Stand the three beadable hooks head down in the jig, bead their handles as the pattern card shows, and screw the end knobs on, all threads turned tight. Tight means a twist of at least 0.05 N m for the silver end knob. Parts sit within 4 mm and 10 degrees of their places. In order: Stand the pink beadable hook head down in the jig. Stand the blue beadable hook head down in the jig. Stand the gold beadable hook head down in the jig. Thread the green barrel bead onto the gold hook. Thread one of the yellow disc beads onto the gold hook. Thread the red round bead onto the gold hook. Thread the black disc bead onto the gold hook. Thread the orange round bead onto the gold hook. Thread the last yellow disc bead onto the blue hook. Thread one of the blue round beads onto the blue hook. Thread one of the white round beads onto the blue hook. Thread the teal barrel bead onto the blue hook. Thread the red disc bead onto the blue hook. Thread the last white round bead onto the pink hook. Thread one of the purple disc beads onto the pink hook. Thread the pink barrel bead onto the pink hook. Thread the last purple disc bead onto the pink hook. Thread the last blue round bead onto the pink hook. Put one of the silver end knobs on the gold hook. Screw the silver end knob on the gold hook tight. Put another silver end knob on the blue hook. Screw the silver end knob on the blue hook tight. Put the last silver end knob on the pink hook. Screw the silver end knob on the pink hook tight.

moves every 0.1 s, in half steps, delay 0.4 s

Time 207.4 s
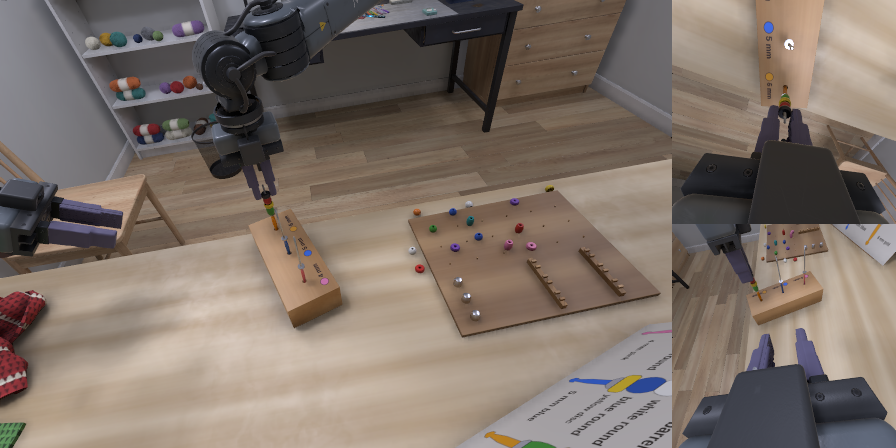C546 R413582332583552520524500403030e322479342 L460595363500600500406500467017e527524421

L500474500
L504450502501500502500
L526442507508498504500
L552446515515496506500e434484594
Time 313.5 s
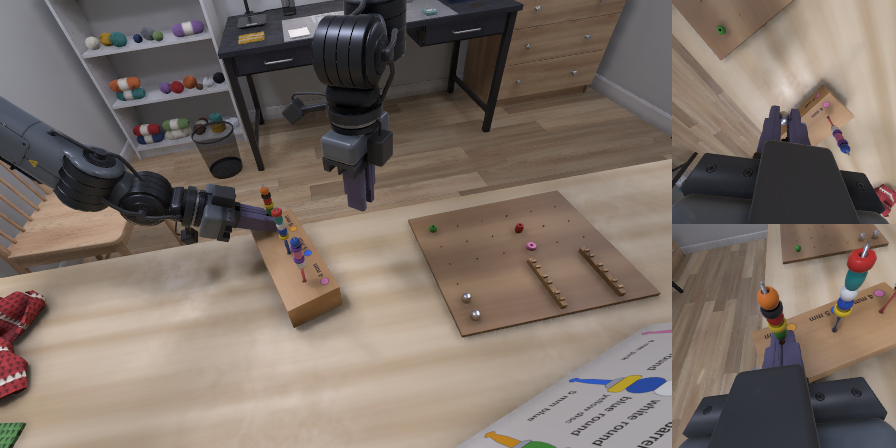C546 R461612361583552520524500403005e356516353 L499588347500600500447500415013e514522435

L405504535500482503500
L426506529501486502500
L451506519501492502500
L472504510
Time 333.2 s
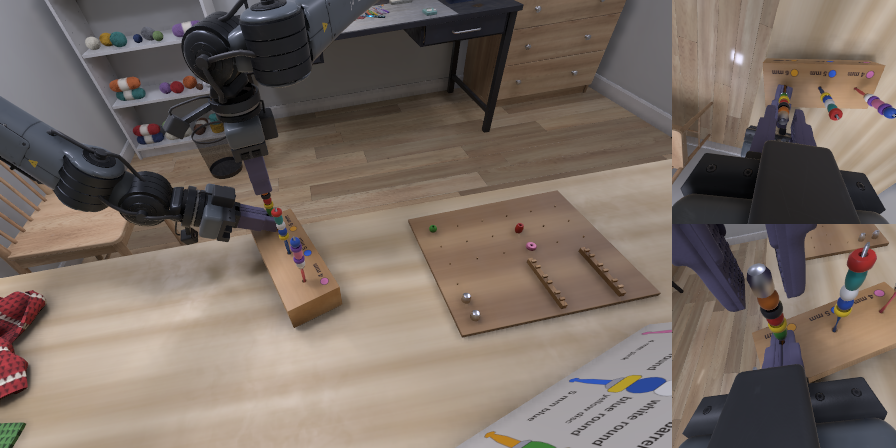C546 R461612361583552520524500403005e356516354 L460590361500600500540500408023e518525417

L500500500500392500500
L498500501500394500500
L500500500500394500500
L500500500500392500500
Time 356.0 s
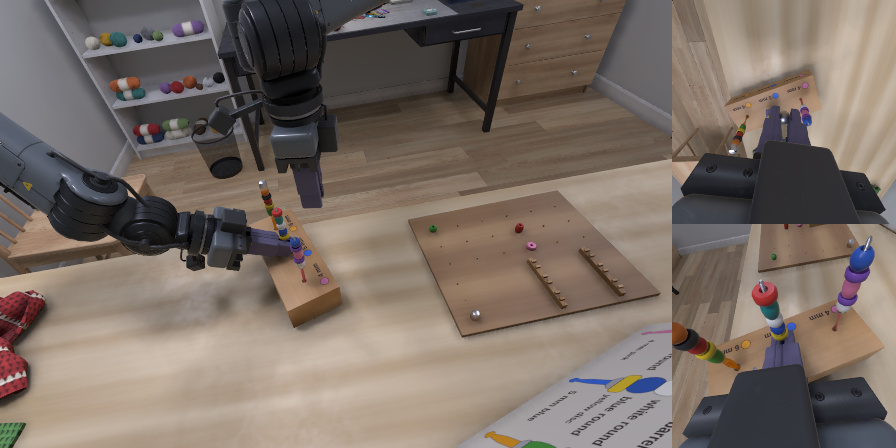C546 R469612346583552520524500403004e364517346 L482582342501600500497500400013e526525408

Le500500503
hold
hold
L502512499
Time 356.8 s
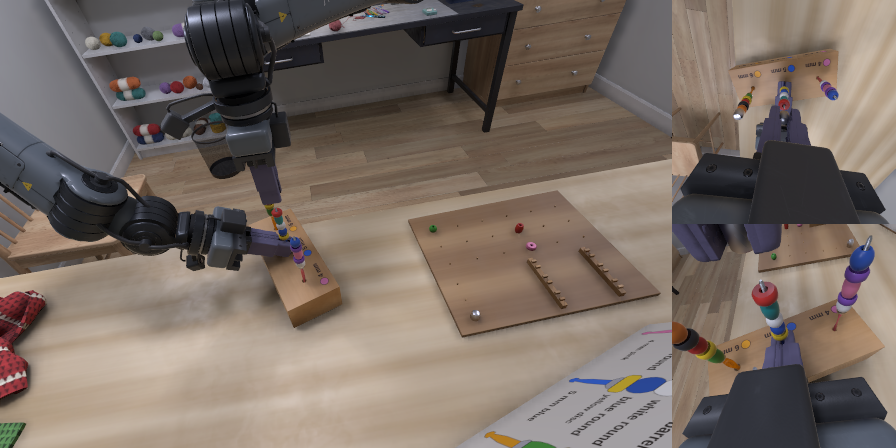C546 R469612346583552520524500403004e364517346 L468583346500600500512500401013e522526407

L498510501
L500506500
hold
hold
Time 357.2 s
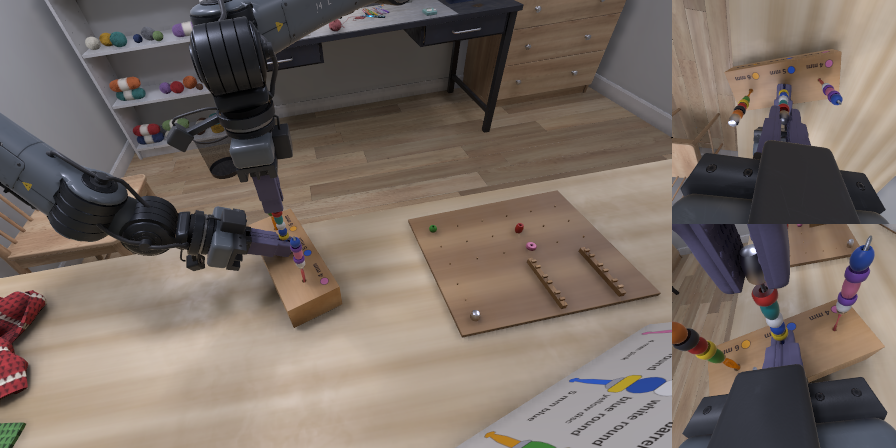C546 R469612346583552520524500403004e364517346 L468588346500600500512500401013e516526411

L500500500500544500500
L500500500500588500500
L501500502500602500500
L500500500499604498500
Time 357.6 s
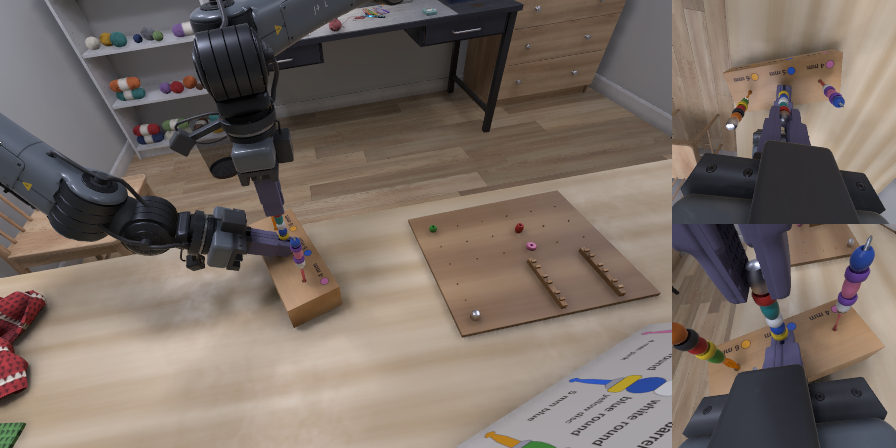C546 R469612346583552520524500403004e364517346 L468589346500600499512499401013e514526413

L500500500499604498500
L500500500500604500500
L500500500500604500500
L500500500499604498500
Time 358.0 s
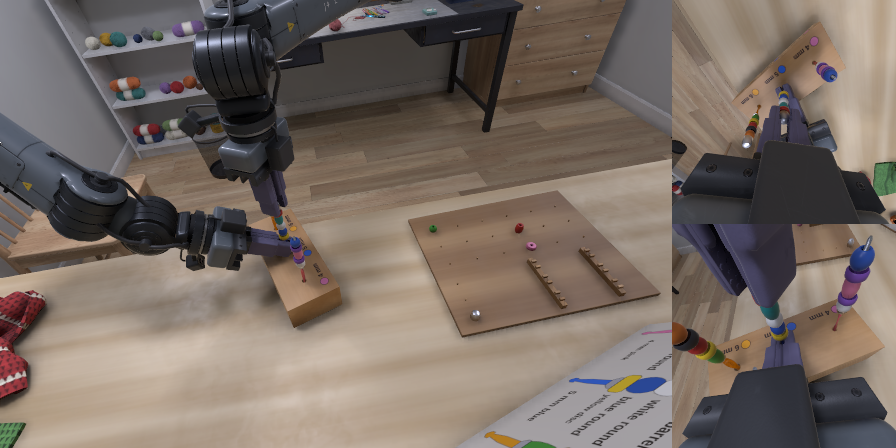C546 R469612346583552520524500403004e364517346 L468589346500600500451499413013e516526416

L500500500499604498500
L500500500500604500500
L499500498500604500500
L499500498500604500500
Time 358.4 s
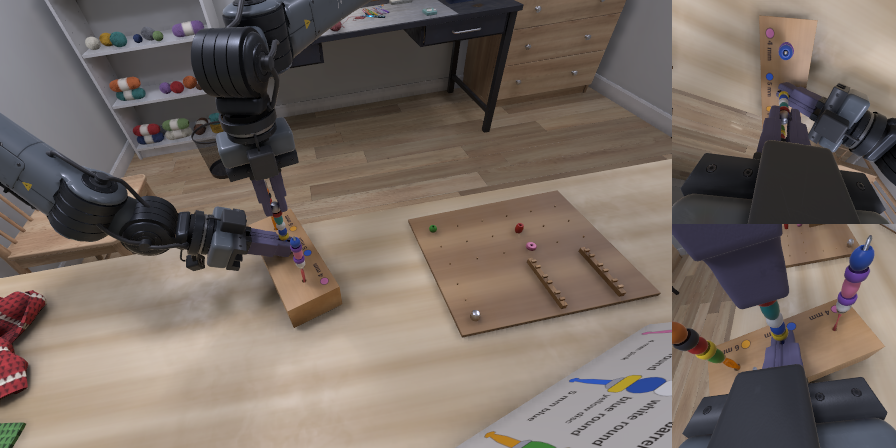C546 R469612346583552520524500403004e364517346 L468589346500600500403500475013e518525419

L499500498500604500500
L500500500497604500500
L500500500497604500500
L500500500500604500500
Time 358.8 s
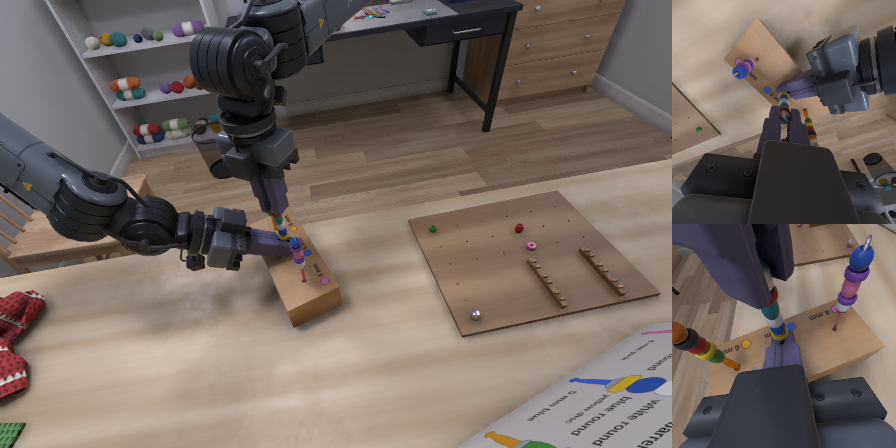C546 R469612346583552520524500403004e364517346 L468589346500600500415500552013e519525420

L499500498500604500500
L499500498499602498500
L500502500499604498500
L500500500500604500500
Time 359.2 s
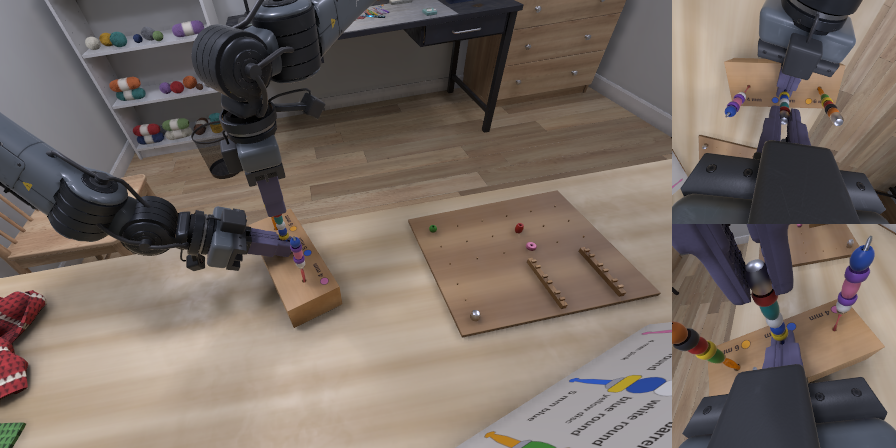C546 R469612346583552520524500403004e364517346 L468589346500600500479500598013e518525420

L500500500500604500500
L497502500500604500500
L500502500500602500500
L498500501500604500500
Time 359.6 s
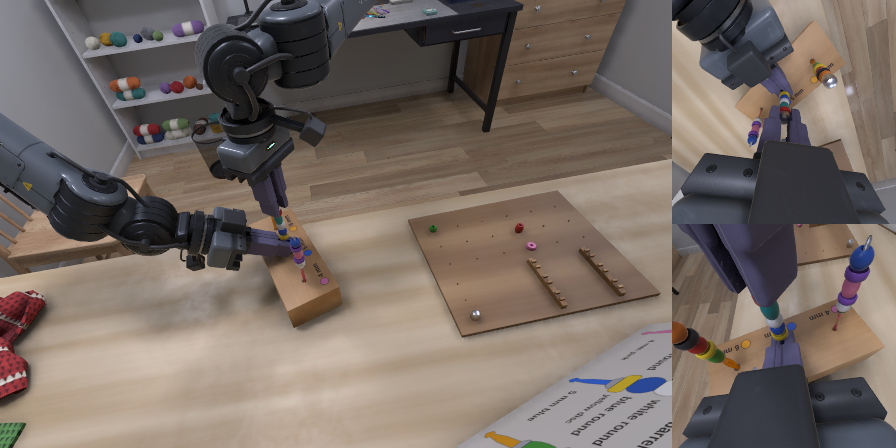C546 R469612346583552520524500403004e364517346 L468589346500600500556500583013e516526418

L500500500500604500500e496500482
L500500500500604500500e501500492
L500500500500604500500e500500497
L498500501498604501500e500500497
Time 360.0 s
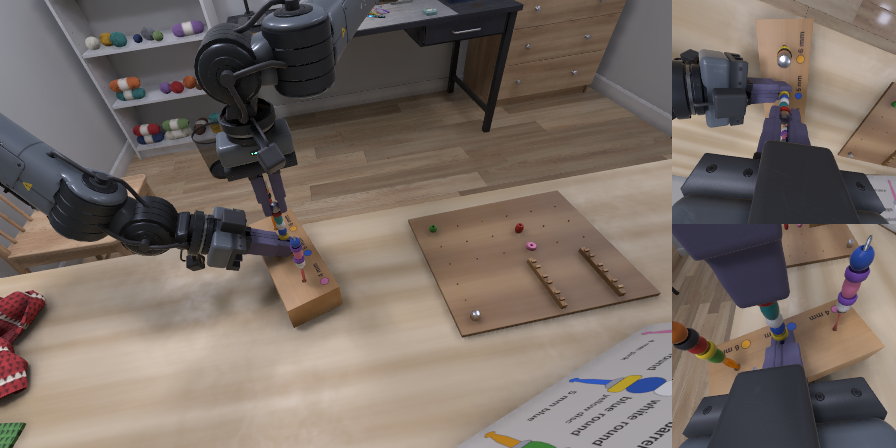C546 R469612346583552520524500403004e364517346 L468589346500600500598500518013e513526414

L498500501498604501500e500500497
L500500500500596500510e496500495
L500500500500560500500
L500500500500520500500
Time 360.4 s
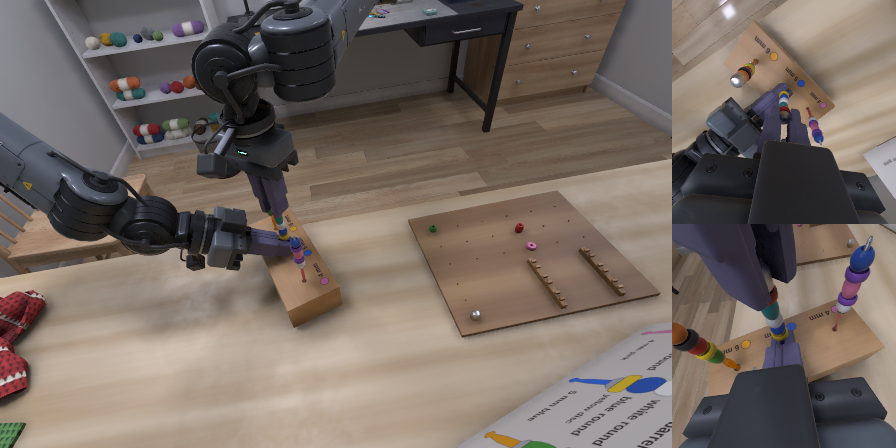C546 R469612346583552520524500403004e364517346 L468589346500600500581500442013e512526412

hold
L500500500500492500500
L500500500500454500500
L500500500501414502500
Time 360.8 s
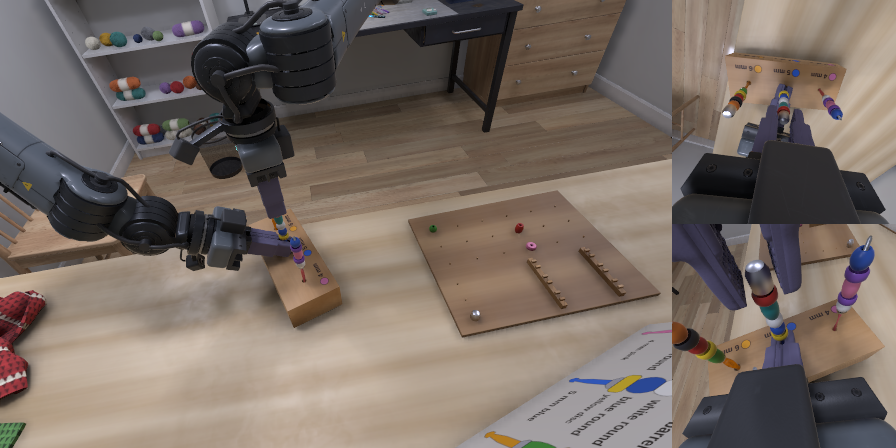C546 R469612346583552520524500403004e364517346 L468589346500600499537499407023e512526411

L500500500501396502500
L500500500500392500500
L500500500500392500500
L501500502500394500500
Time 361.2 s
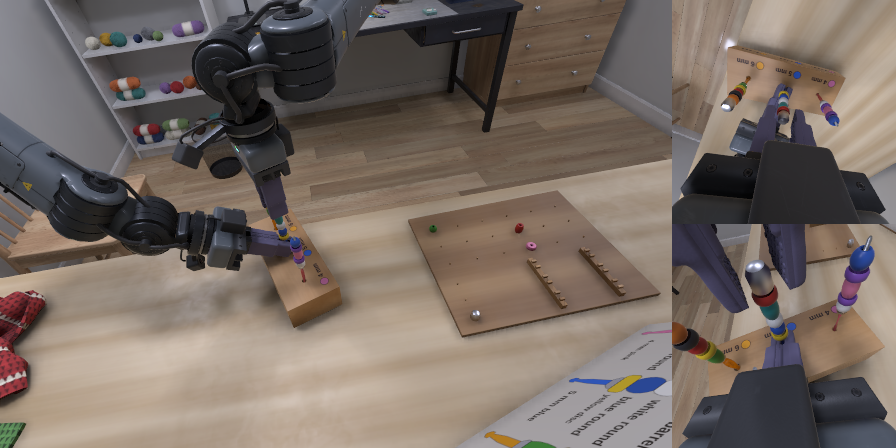C546 R469612346583552520524500403004e364517346 L468589346500600500558500419023e512526412

L498500501500394500500
L500500500500394500500
L500500500500394500500
L500500500500394500500
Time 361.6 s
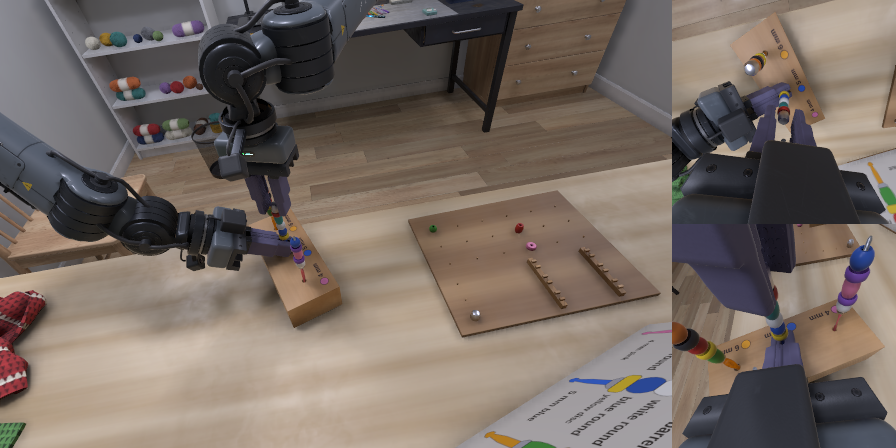C546 R469612346583552520524500403004e364517346 L468589346500600500599500488023e514526416

L500500500500394500500
L503500500500392500500
L501500502500394500500
L498500501500394500500
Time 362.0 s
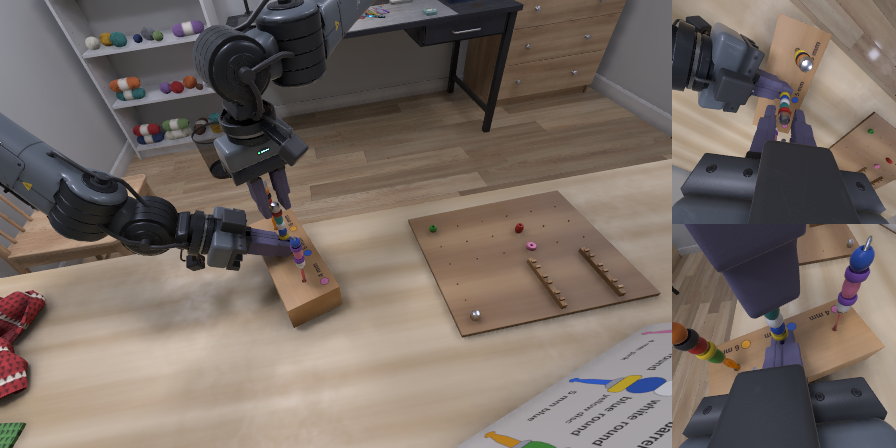C546 R469612346583552520524500403004e364517346 L468589346500600500576500565023e516525419

L499500498500394500500
L502500499500394500500
L500500500500394500500
L500500500500394500500
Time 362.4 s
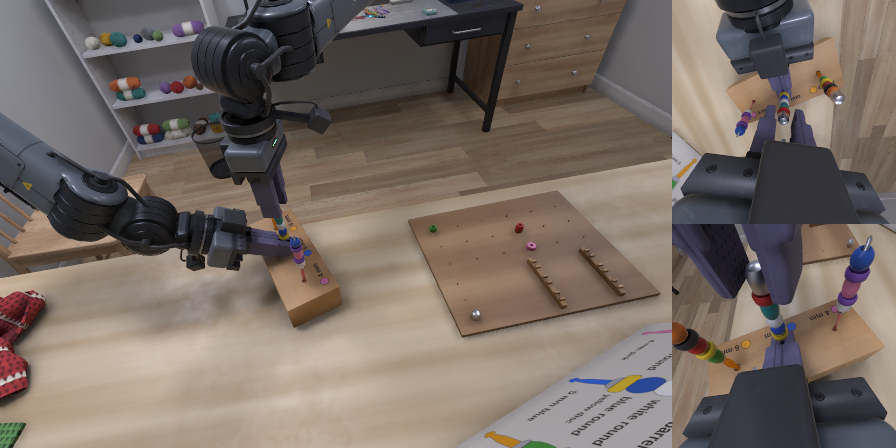C546 R469612346583552520524500403004e364517346 L468589346500600500504500600023e518525421

L500500500500392500500
L500500500500392500500e492502481
L500500500501394502500
L500500500501394502500
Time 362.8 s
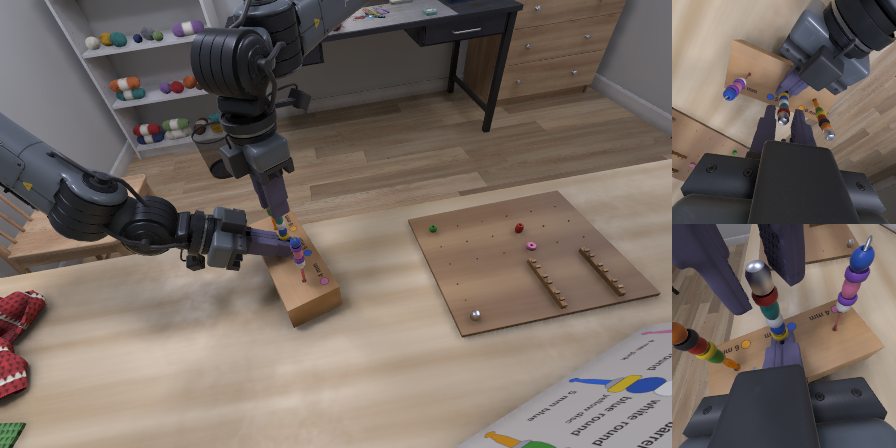C546 R469612346583552520524500403004e364517346 L468589346500600500430500571023e518525420

L498500501502394499500
L500500500502394499500
L500500500500394500500
L498500501500402500500
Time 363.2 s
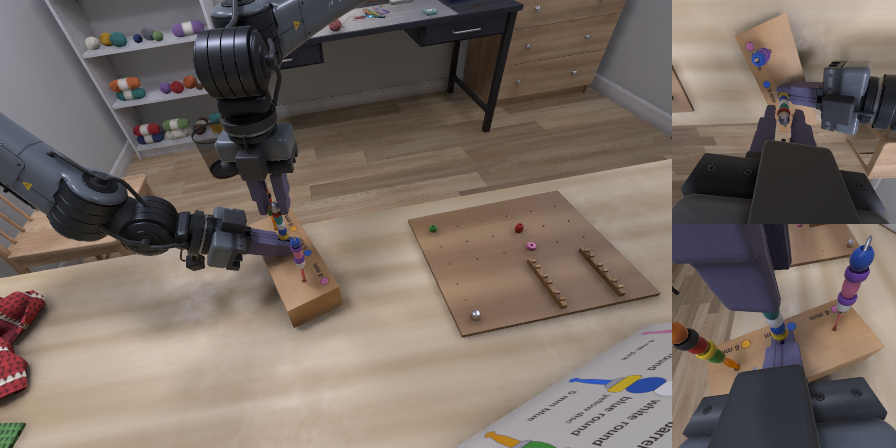C546 R469612346583552520524500403004e364517346 L468589346499600500400499496023e517525417

L500500500500440500500
L500500500500480500500
hold
L500502500502500499477
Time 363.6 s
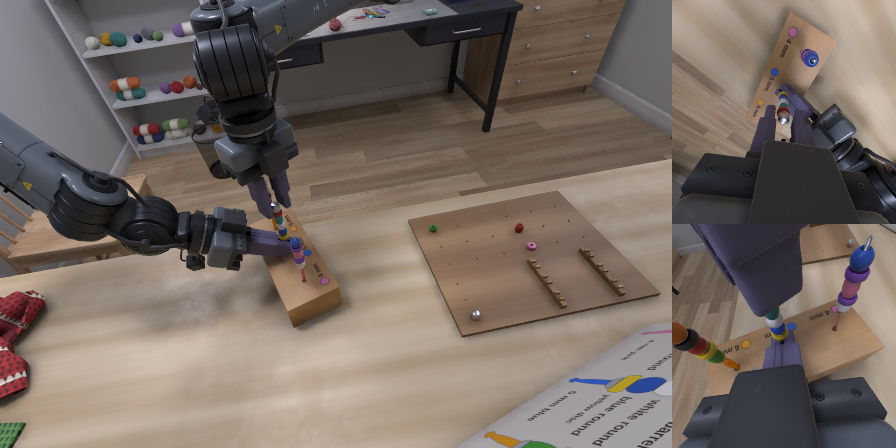C546 R469612346583552520524500403004e364517346 L468589346500600499434499425023e514526413

hold
hold
hold
hold
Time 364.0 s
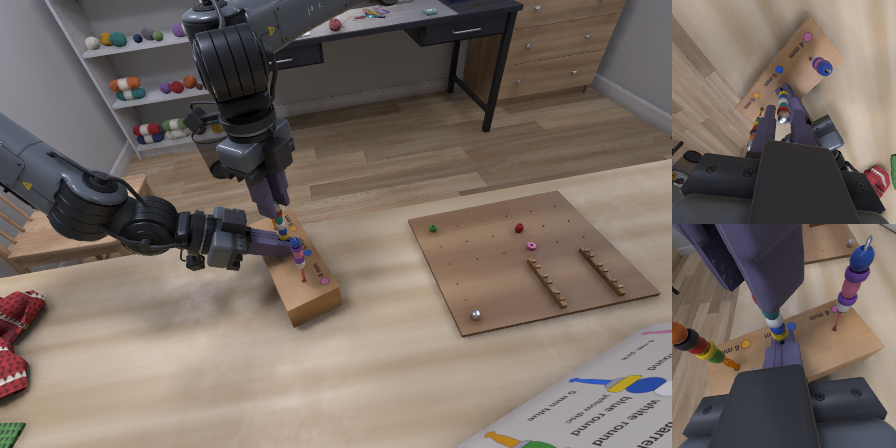C546 R469612346583552520524500403004e364517346 L468589346500600499449499414023e512526412

hold
hold
hold
L500498500500546500500
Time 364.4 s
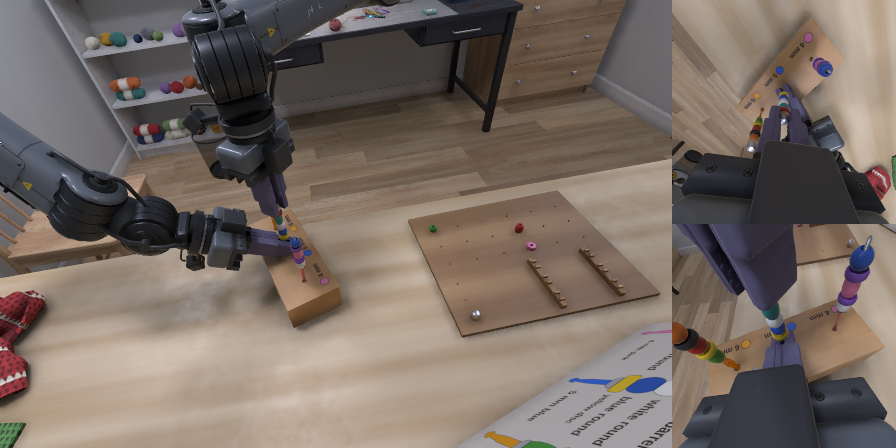C546 R469612346583552520524500403004e364517346 L468589346500600500449500414013e513526411

L500498500500592500500
L500500500500606500500
L500500500498608501500
L500500500498608501500
L500498500499606498500
L500498500499606498500
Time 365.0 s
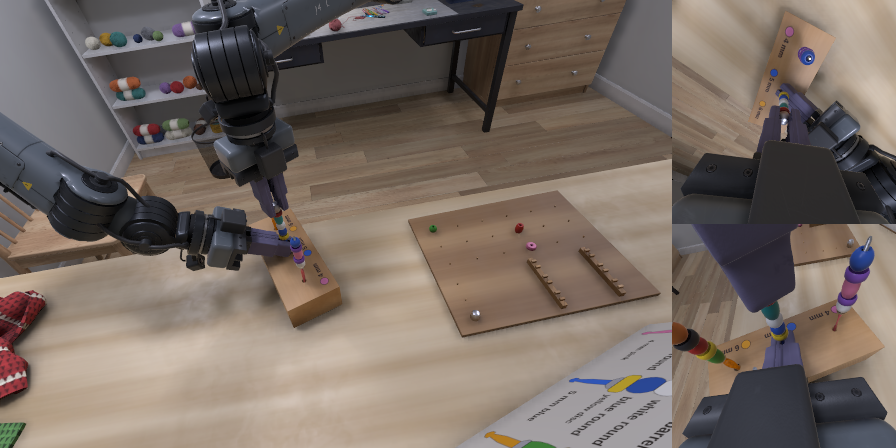C546 R469612346583552520524500403004e364517346 L468589346500600500417500445013e514526413

L500500500500606500500
L500500500500606500500
L500500500500608500500
L500500500500608500500
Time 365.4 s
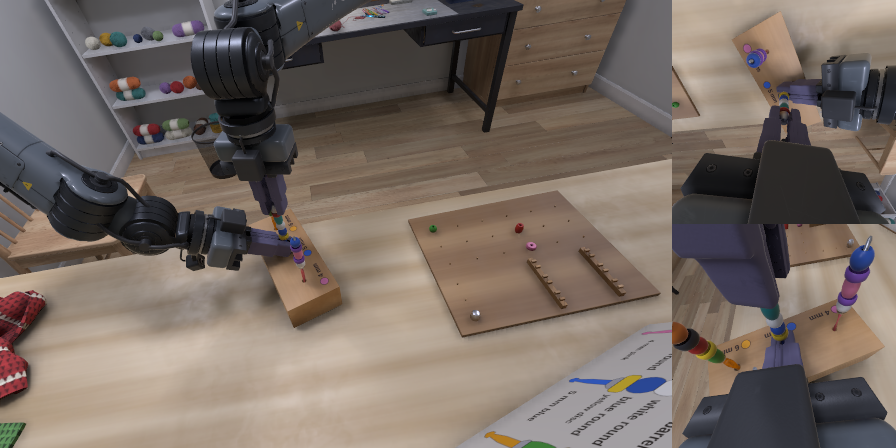C546 R469612346583552520524500403004e364517346 L468589346501600500403501524013e518525417

L500500500498606501500
L500498500498606501500
L500498500500606500500
L499500498499606498500
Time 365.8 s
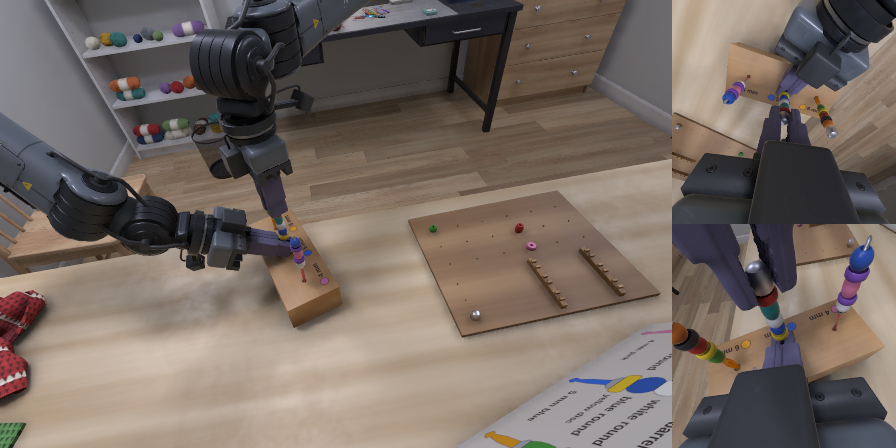C546 R469612346583552520524500403004e364517346 L468589346500600500452500588013e518525420

L499500498500606500500
L500500500500606500500
L500500500498608501500
L500500500498608501500
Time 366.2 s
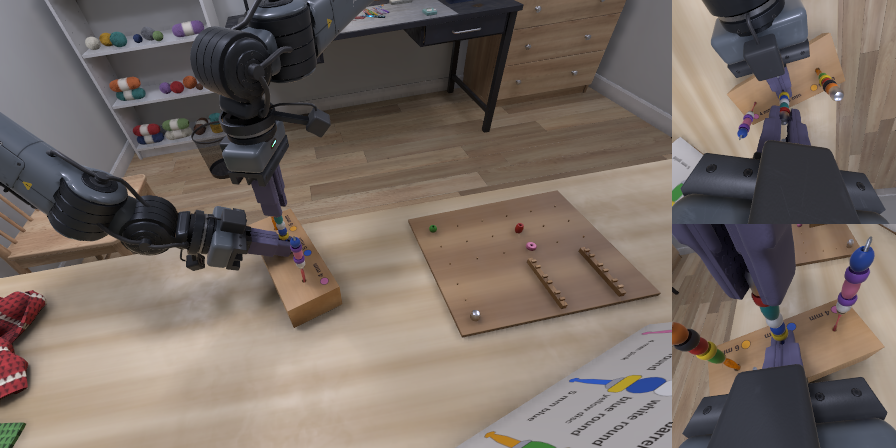C546 R469612346583552520524500403004e364517346 L468589346500600500532500595013e518525420

L500498500500606500500
L500500500500606500500e491502489
L500500500500606500500
L500500500500606500500
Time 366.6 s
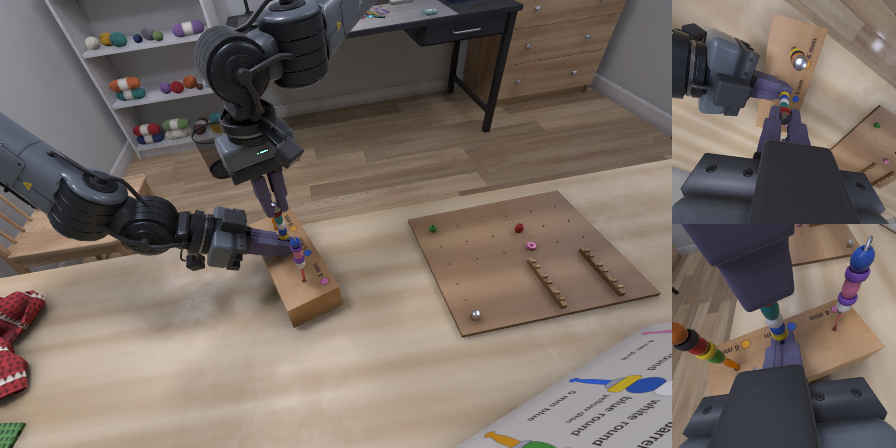C546 R469612346583552520524500403004e364517346 L468589346500600500591500541013e516525419

L500500500500606500500
L500500500500606500500
L500500500500600500510e489502483
L500500500500562500500
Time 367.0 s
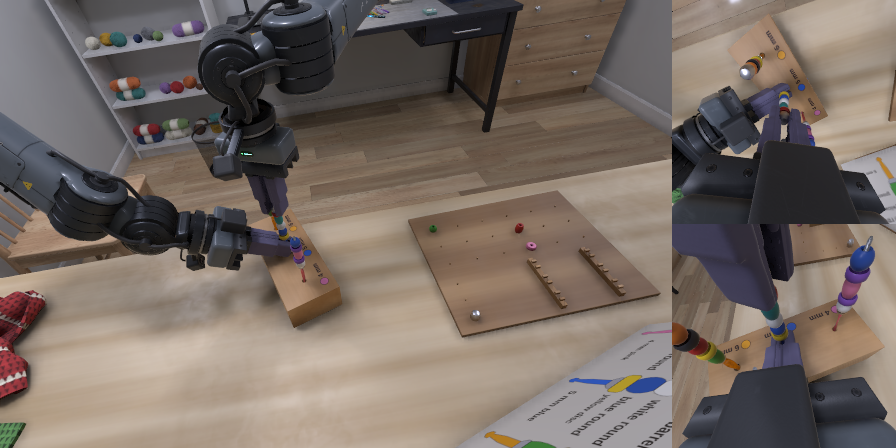C546 R469612346583552520524500403004e364517346 L468589346500600500592500461013e515526416

hold
L500498500500502500500
L498500501500492500500
L498500501500454500500
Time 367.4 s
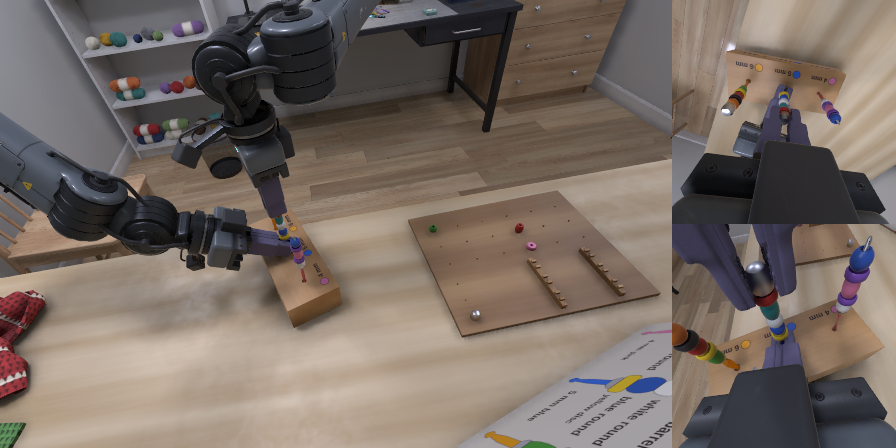C546 R469612346583552520524500403004e364517346 L468589346500600500540500408013e512526411

L502500499500412500500
L500500500501396502500
L498500501498392501500
L501500502500392500500
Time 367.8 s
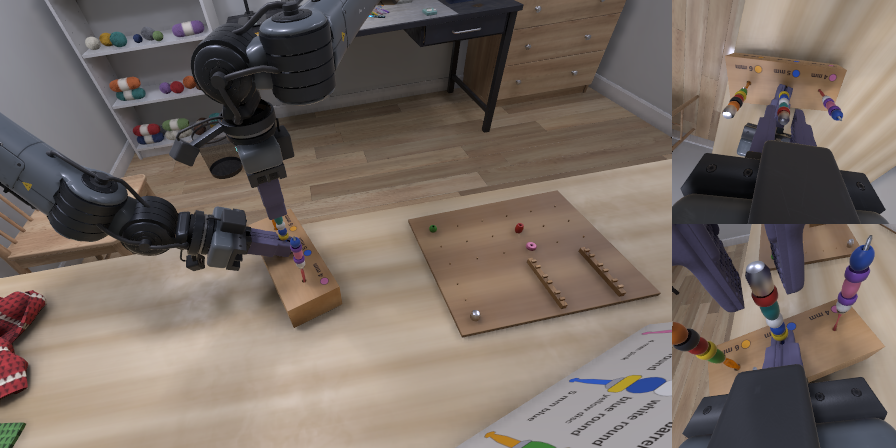C546 R469612346583552520524500403004e364517346 L468589346500600500543500410023e512526411

L503500500500394500500
L500500500500394500500
L500500500500394500500
L500500500500394500500
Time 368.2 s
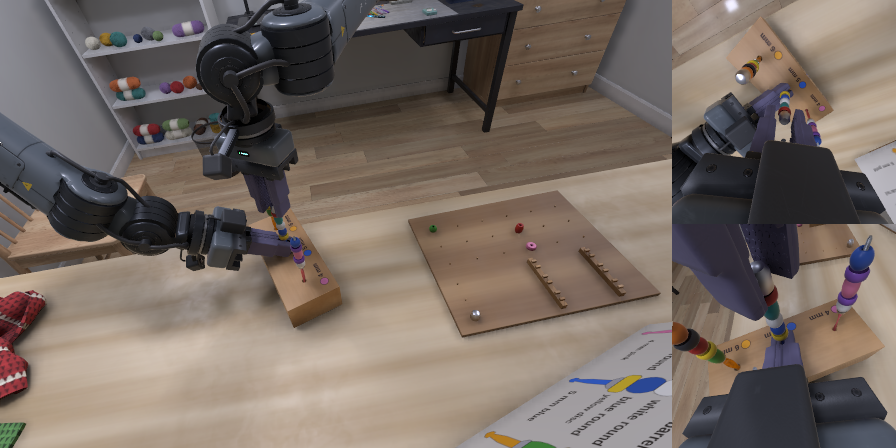C546 R469612346583552520524500403004e364517346 L468589346500600500595500468023e514526415

L500500500500394500500
L500500500500394500500
L500500500500394500500
L500500500500392500500
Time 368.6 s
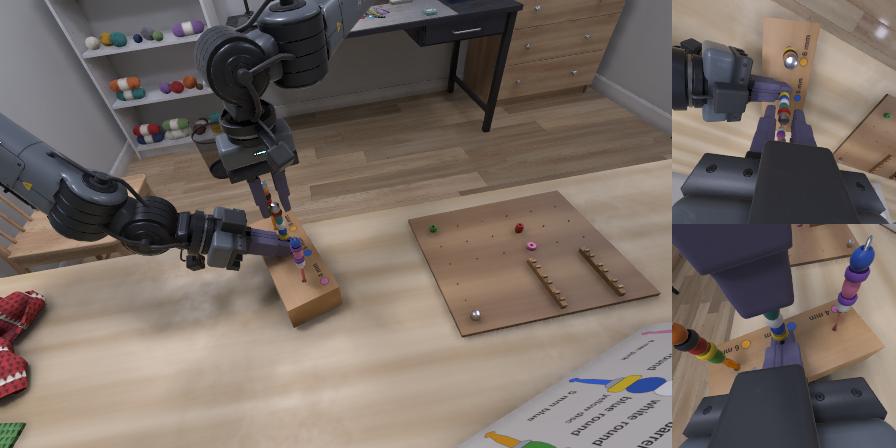C546 R469612346583552520524500403004e364517346 L468589346500600500588500548023e516525419

L498500501500394500500
L500500500500394500500
L500500500500394500500
L500500500500394500500
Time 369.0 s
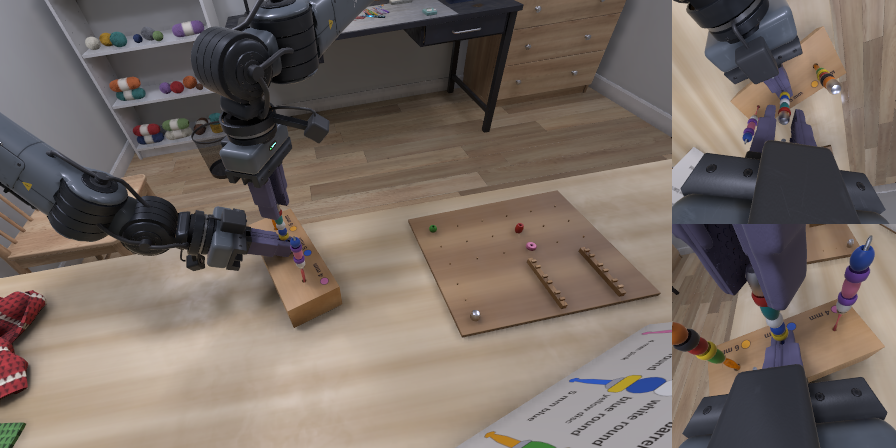C546 R469612346583552520524500403004e364517346 L468589346500600500525500597023e517525421

L500500500500394500500
L502500499500392500500
L500500500500394500500
L498500501502394499500e490504477
